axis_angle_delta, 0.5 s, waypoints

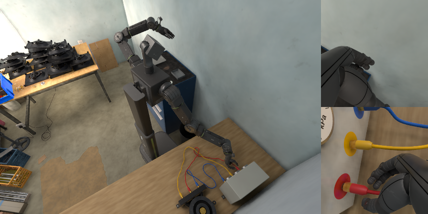R 243 -749 53, 38 -78 -50, -70 11 -71, 23, tips 12 22 104, 20 57 105, 6 57 106, -8 34 55, -18 33 50. L 444 226 671, 20 -82 -54, -83 -43 36, 81, tips 13 10 103, 18 -89 104, 3 -89 105, -11 -90 102, -24 -88 86. Base. Camera -376 -770 1296, 34 54 -77, 79 -61 -8

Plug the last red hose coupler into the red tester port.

right position: 0.0 0.0 0.0; gripper: 0.7; thumb: 0.0 0.7 0.0; index: 0.0 -0.9 0.0; middle: 0.0 -1.1 0.0; ring: 0.0 0.0 0.1; little: 0.0 0.0 0.0
left position: 0.0 0.0 0.0
